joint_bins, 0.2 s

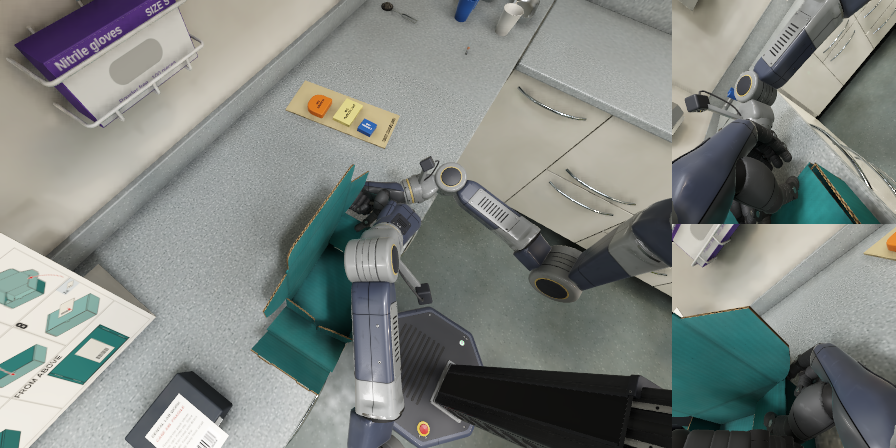R joints 19 3 -10 89 65 -56 17, 509 -78 73, 12 95 -28, 96 -18 -20, 26, tips 17 19 125, 15 75 126, 6 43 73, -10 41 64, -21 39 58. L joints 17 41 -65 90 66 -68 -53, 412 -96 91, 16 -19 -97, 19 97 -16, 21, tips 17 -33 122, 21 -68 125, 4 -68 125, -12 -68 122, -27 -71 109. Torso joints 669. Base. Camera 410 200 694, 18 -37 -91, -83 -55 6

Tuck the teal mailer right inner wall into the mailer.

128 128 128 128 128 128 128 29 128 128 128 128 128 128 128 128 128 128 128 128 128 128 128 129 128 128 129 128 127 128 167 128 128 128 128 128 128 128 128 128 128 128 128 128 129 128 128 128 128 128
